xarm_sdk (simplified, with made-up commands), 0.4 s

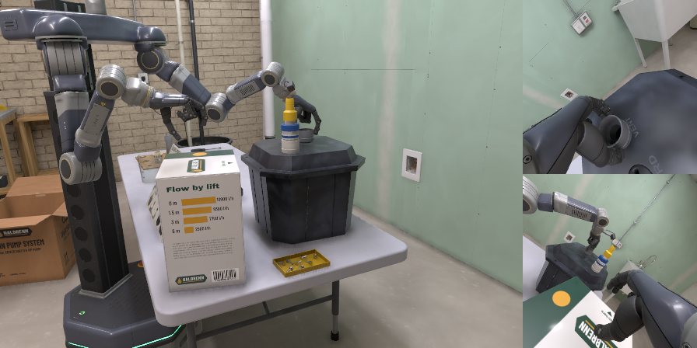R 420 -141 935, 30 29 -91, 66 63 42, 67, tips 15 6 125, 24 88 125, 7 87 125, -10 40 66, -21 39 59. L 655 271 857, 0 -1 -100, -81 -59 1, 61, tips 15 -9 124, 24 -84 126, 6 -85 126, -10 -40 65, -22 -40 59. Base. Camera 978 -1086 1107, -33 90 -28, 94 33 -4
right.set_servo_cartesian([420.1, -140.9, 934.7, 155.1, -0.1, 133.6])
right.set_gripper_position(591)
right.move_thumb(15.0, 5.7, 124.6)
right.move_index(23.9, 87.7, 125.5)
right.move_middle(6.6, 87.3, 124.7)
right.move_ring(-9.9, 40.0, 66.4)
right.move_little(-21.0, 38.5, 59.2)
left.set_servo_cartesian([655.4, 271.5, 857.2, 179.7, -0.7, -54.0])
left.set_gripper_position(536)
left.move_thumb(15.0, -9.0, 124.5)
left.move_index(24.0, -84.3, 125.8)
left.move_middle(6.2, -84.7, 125.8)
left.move_ring(-9.7, -40.4, 65.4)
left.move_little(-21.8, -39.8, 58.6)
base.move(0.0, 0.0, 0.0)

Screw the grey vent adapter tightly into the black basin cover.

right.set_servo_cartesian([420.4, -141.4, 934.5, 155.1, -0.1, 133.7])
right.set_gripper_position(593)
right.move_thumb(15.9, 4.9, 123.8)
right.move_index(23.9, 87.4, 126.0)
right.move_middle(6.1, 87.2, 124.4)
right.move_ring(-10.0, 40.0, 66.2)
right.move_little(-20.7, 38.6, 59.2)
left.set_servo_cartesian([655.3, 270.7, 857.4, 179.8, 0.0, -40.5])
left.set_gripper_position(444)
left.move_thumb(14.9, -16.3, 124.6)
left.move_index(23.2, -80.8, 125.9)
left.move_middle(6.2, -79.0, 125.1)
left.move_ring(-9.7, -40.4, 64.0)
left.move_little(-21.2, -39.1, 58.3)
base.move(-0.2, 0.2, 0.0)
